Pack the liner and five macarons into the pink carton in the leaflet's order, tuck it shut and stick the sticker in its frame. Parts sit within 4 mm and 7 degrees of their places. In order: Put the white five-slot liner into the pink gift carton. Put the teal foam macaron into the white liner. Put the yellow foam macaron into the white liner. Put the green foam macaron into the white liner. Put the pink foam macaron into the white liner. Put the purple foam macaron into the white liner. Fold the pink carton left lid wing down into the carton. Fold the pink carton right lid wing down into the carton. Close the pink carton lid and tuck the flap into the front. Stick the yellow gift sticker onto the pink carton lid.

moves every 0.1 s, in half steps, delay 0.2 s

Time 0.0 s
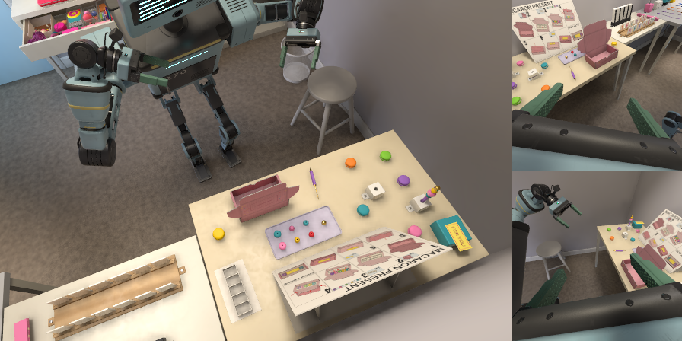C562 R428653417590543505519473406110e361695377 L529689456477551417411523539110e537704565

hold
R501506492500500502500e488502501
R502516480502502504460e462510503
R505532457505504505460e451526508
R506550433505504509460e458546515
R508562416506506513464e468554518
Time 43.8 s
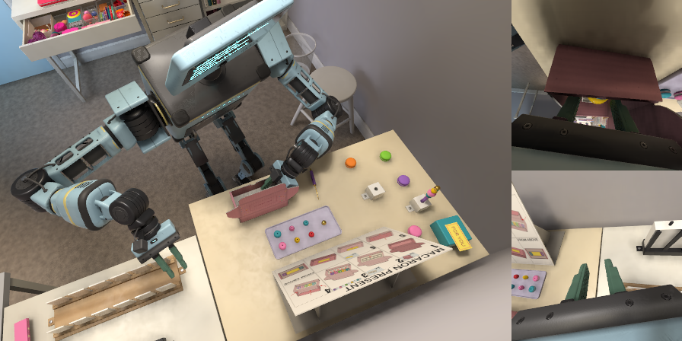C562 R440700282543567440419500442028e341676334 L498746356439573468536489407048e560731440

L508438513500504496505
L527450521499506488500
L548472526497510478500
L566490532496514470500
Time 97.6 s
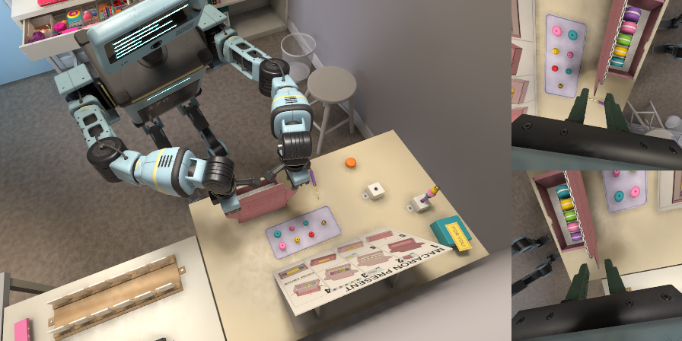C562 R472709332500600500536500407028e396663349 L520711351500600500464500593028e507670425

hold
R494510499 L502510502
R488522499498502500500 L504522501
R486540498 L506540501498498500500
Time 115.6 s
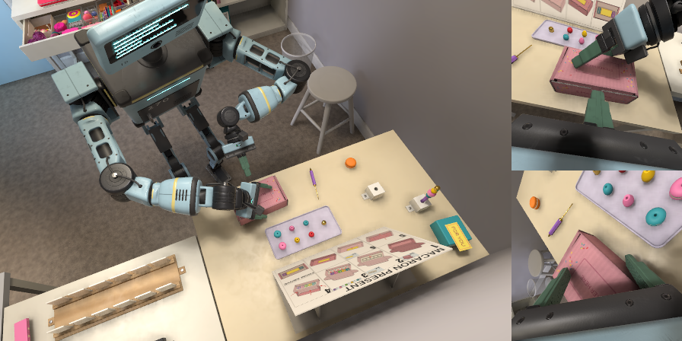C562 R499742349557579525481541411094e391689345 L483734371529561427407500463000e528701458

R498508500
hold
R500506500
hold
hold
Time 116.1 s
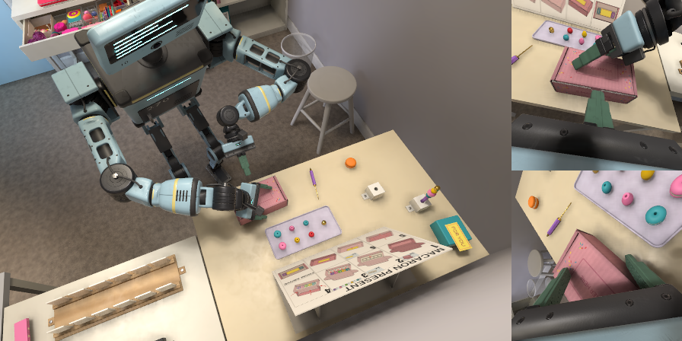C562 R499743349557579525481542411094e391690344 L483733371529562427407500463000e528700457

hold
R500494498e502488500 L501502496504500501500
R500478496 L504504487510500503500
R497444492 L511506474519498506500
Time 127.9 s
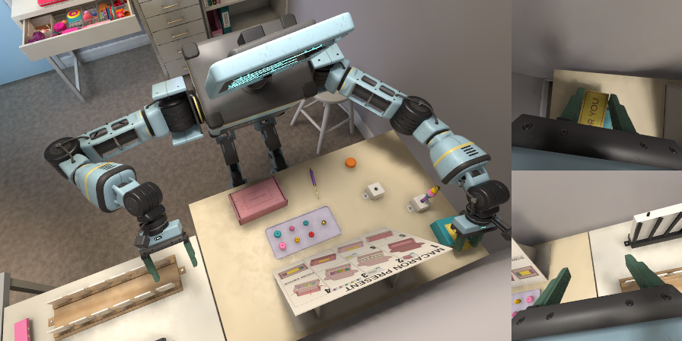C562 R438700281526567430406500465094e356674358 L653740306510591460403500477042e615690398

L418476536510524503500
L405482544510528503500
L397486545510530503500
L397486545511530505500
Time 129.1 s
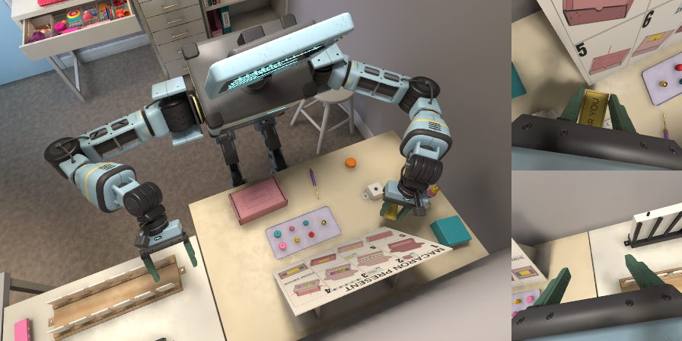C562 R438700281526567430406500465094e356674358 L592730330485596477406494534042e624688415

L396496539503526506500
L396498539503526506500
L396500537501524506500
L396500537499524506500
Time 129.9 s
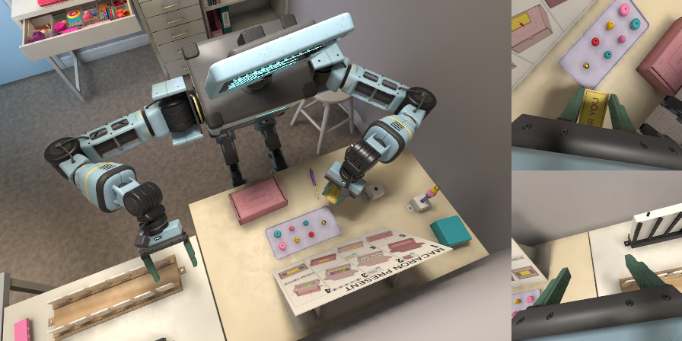C562 R438700281526567430406500465094e356674358 L546729346471595485426488566042e619691404

L397504535495522505500
L397504535494522503500
L396504537492522503500
L396506537490520503500e442508441
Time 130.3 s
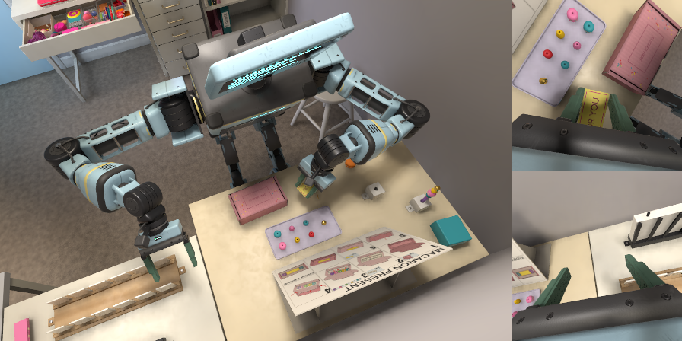C562 R438700281526567430406500465094e356674358 L524730354466593487439489578042e610694393

L397506535490520503500e434504440
L399506535490520501500
L404506536490518501500
L411506533490516501500
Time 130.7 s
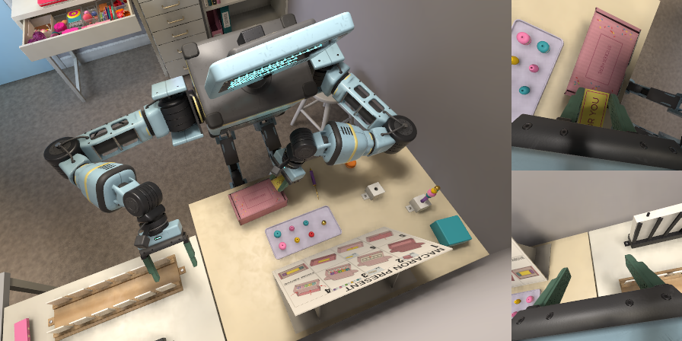C562 R438699281526567430406500465094e356674358 L504731360463592486450493586042e600695383

L432504524492514501500
L457502513494508499500
L483500506
L496500502
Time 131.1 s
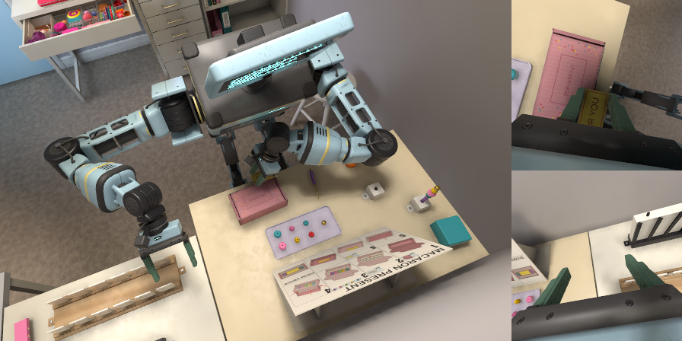C562 R438700281526567430406500465094e356674358 L486732367462591484460500592042e582696371

hold
hold
hold
L499502492
L496502484
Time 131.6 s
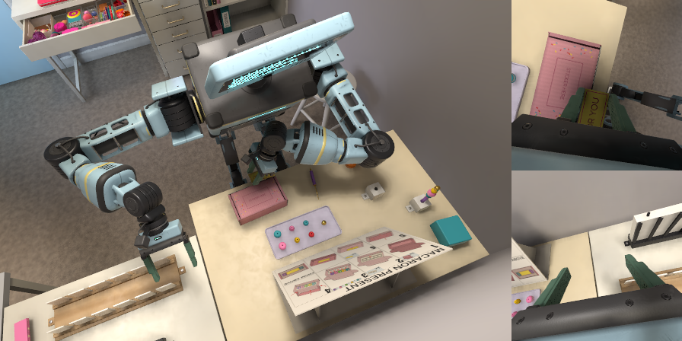C562 R438700281526567430406500465094e356674358 L486732367462591483460500592042e582696371

L494504470
L491504459
L490506453
L490506449502500498500
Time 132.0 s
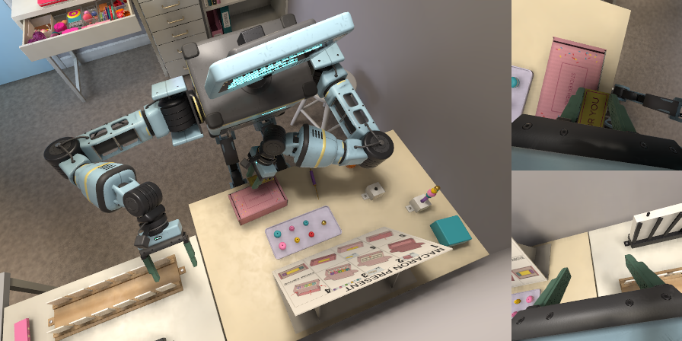C562 R438700281526567430406500465094e356674358 L485733361462591483460500592042e581697370

L490506451
L491506457
L494510468
L498512482
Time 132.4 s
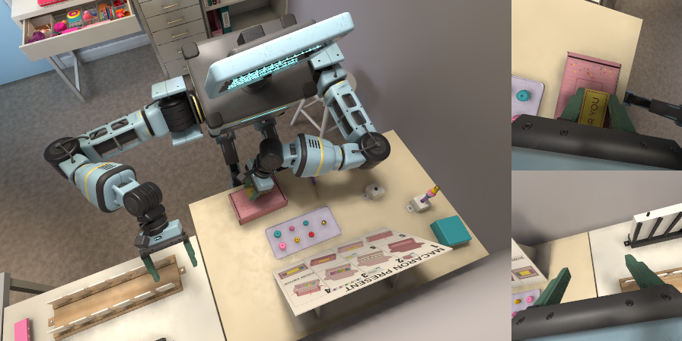C562 R438700281526567430406500465094e356674358 L483734351463592484460500592042e578697369

L499516492
L500518498
L500514500
L500510500
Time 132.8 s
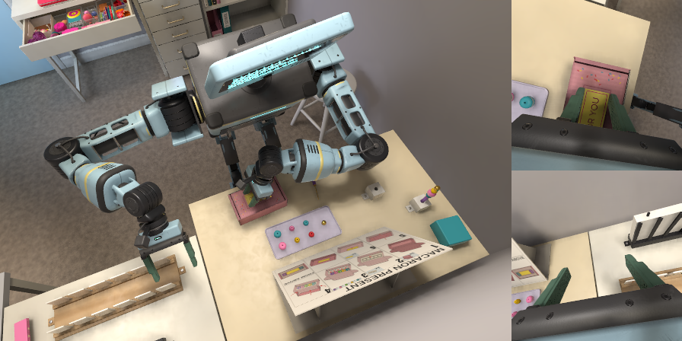C562 R438700281526567430406500465094e356674358 L482738348463592484460500592042e578698369

hold
hold
hold
L500500500500500500507
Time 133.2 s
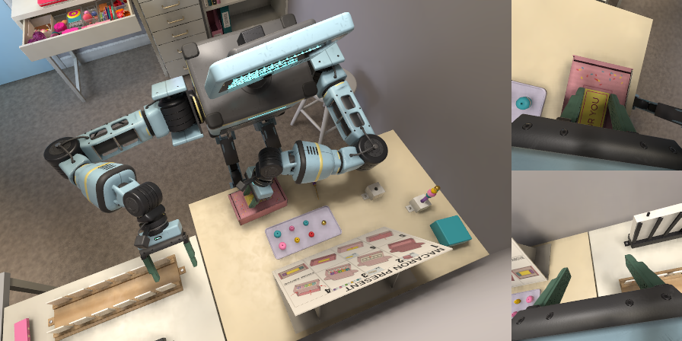C562 R438700281526567430406500465094e356674358 L482739348463591484460500592042e578699369

hold
hold
hold
hold
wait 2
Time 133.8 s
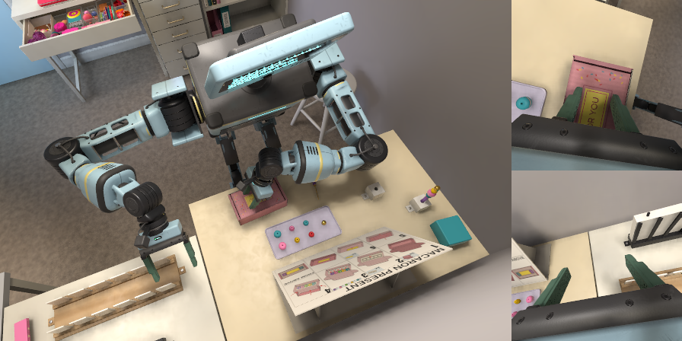C562 R438700281526567430406500465094e356674358 L482739348463591484460500592049e578699369

hold
L500496500
L500490500
L500484502
L504480503500500500460
L515482506500500500460e510482501
L526488511500500500460
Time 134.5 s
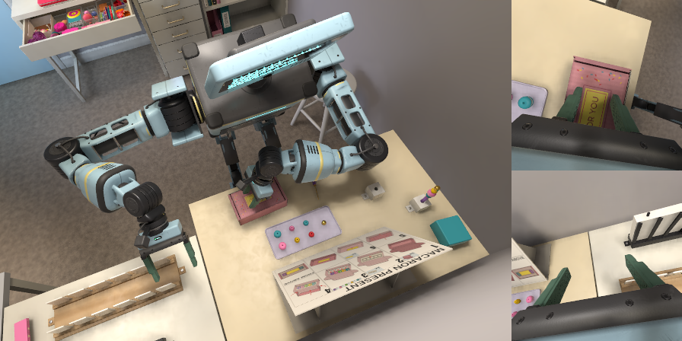C562 R438700281526567430406500465094e356674358 L482737348463591484460500592049e578698369

L538496515500500500468
L545502519
L542510517
L532514514
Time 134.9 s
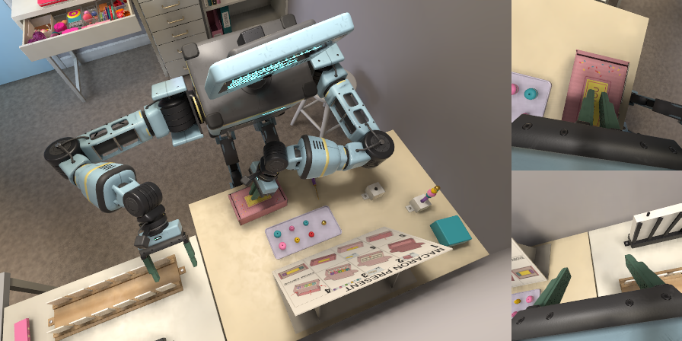C562 R438700281526567430406500465094e356674358 L489735351463591484460500592000e585696372

L519516510
L508516503
L502516500
L500518500
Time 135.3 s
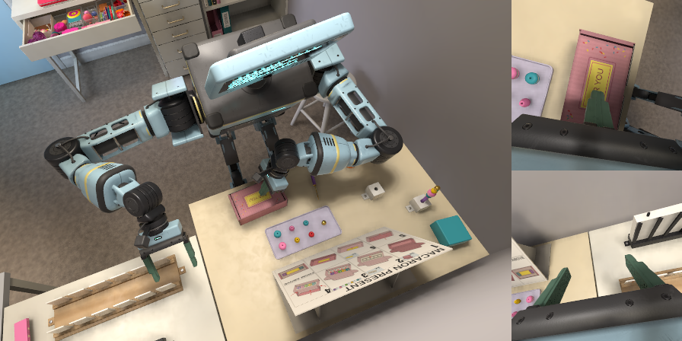C562 R438700281526567430406500465094e356674358 L495737354463591484460500592000e590698376

L500512500
L500504500
L500496500
L496488499
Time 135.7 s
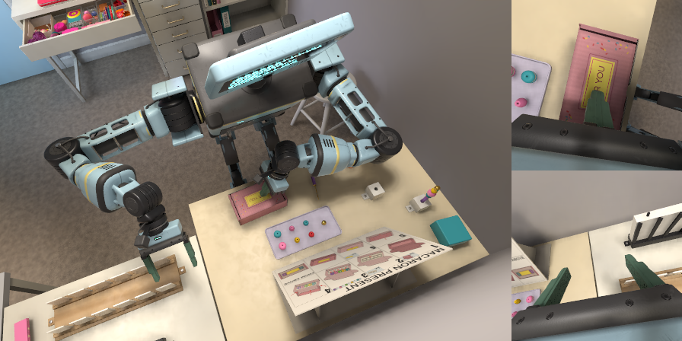C562 R438699281526567430406500465094e356674358 L495740354463591484460500592000e590699376

L474488489
L455498481
L464510484
L485516494
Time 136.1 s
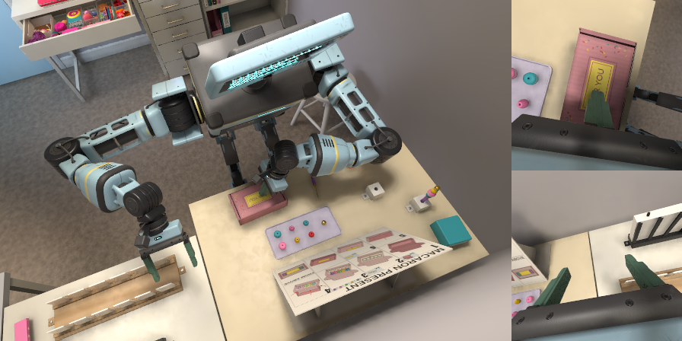C562 R438699281526567430406500465094e356674358 L491738352463591484460500592000e585699373

L500510500
hold
L502496500
L498488498
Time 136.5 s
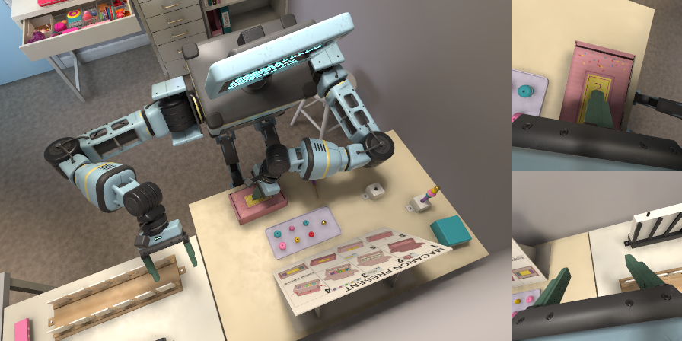C562 R438699281526567430406500465094e356674358 L488739351463591484460500592000e583700372

L474490489
L455498481
L464508486
L487514494
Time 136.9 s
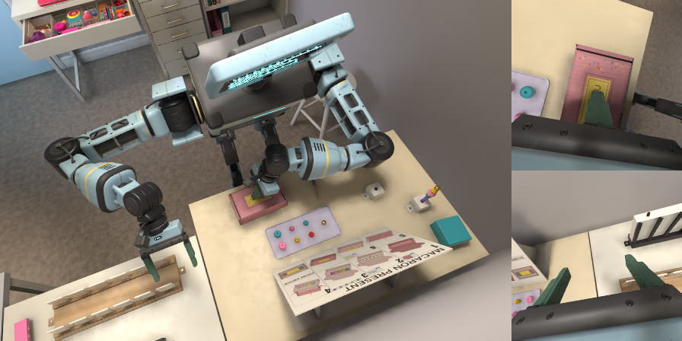C562 R438699281526567430406500465094e356674358 L485738349463592484460500592000e578699370

L500512500
L502504502
L502496502e502488498
L502488502
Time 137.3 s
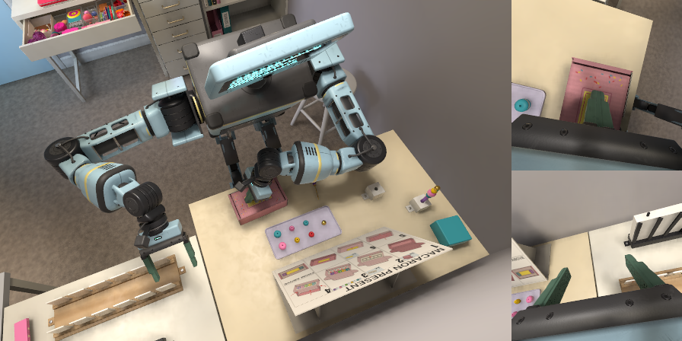C562 R438699281526567430406500465094e356674358 L481740348463591484460500592000e577700369

L500488500
hold
hold
hold
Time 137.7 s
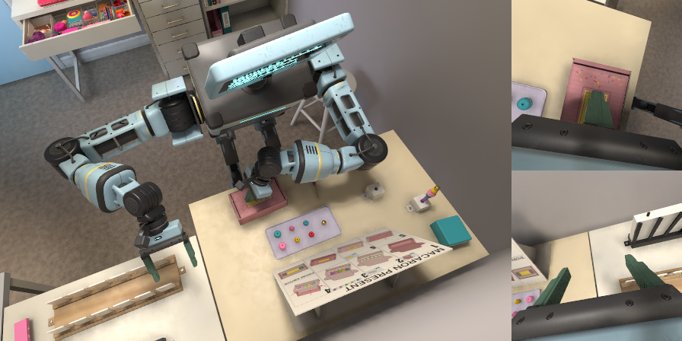C562 R438700281526567430406500465094e356674358 L481738348463592484460500592000e577698369

L500488500
L502470502500500500540
L504444501500502500540
L508424503500500500540
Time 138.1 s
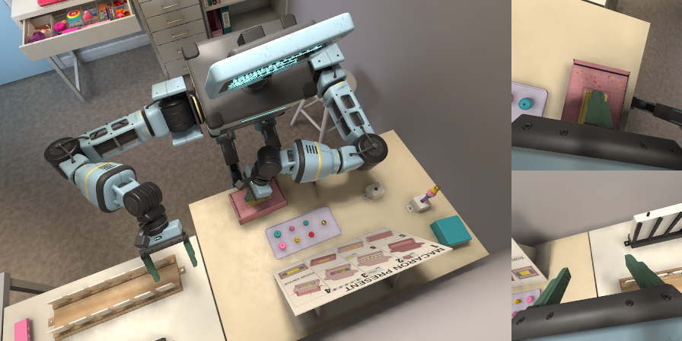C562 R438700281526567430406500465094e356674358 L481735348463591484460500592007e577696368

L511414505500500498538
L511416505
L506438503
L504462501
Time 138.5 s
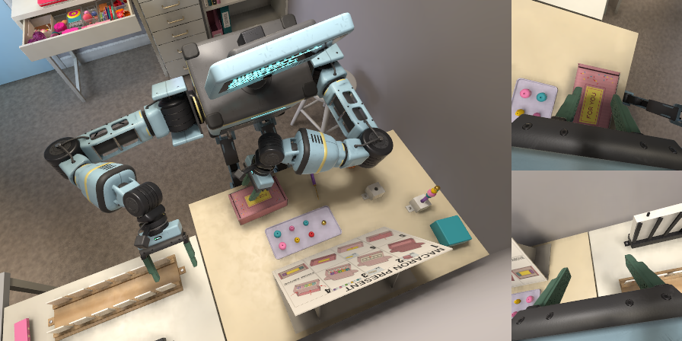C562 R438700281526567430406500465094e356674358 L483717349463592484461500592060e577686367

L502482502
L502494500
hold
hold
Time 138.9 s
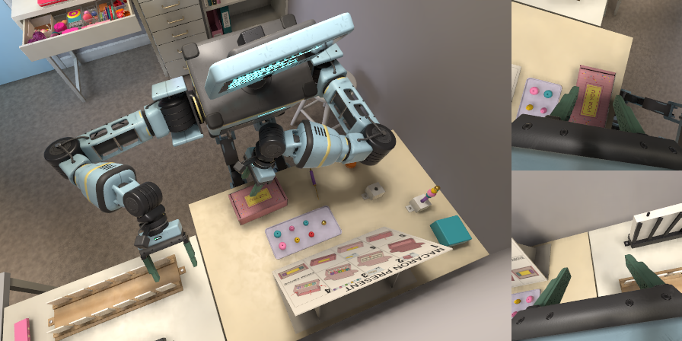C562 R438700281526567430406500465094e356674358 L484712349463592484461500592060e577683367

hold
hold
hold
L500502500
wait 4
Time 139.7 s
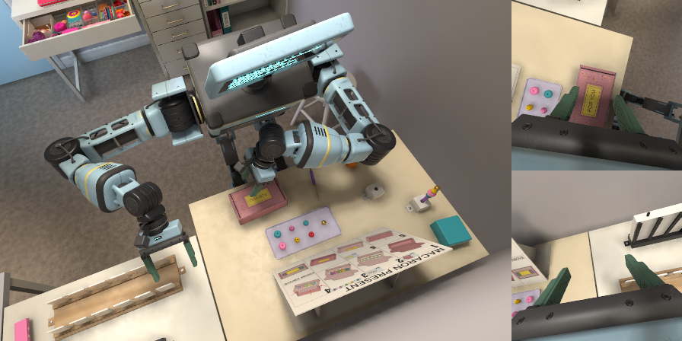C562 R438700281526567430406500465094e356674358 L484712349463592484461500592060e577683367

hold
hold
hold
hold
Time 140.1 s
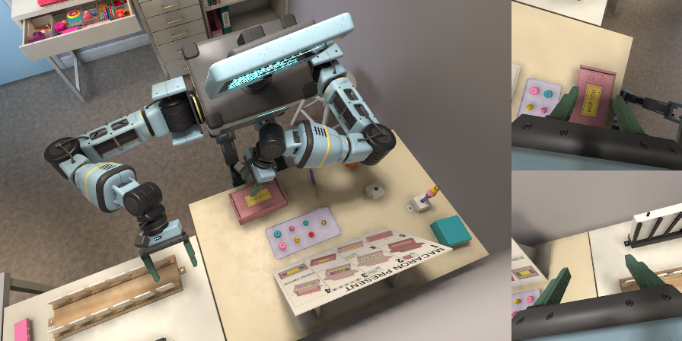C562 R438700281526567430406500465094e356674358 L484712349463592484461500592060e577683367

hold
hold
hold
hold
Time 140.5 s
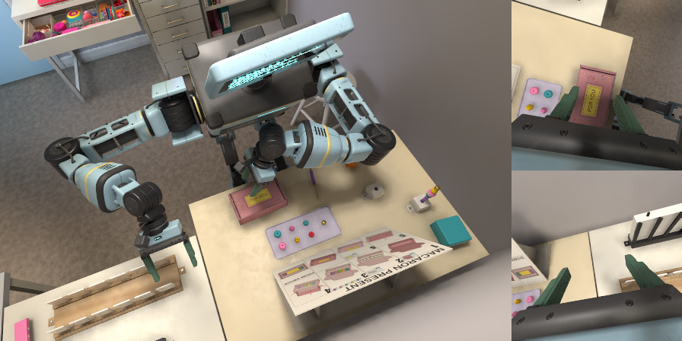C562 R438700281526567430406500465094e356674358 L484712349463592484461500592060e577683367

done
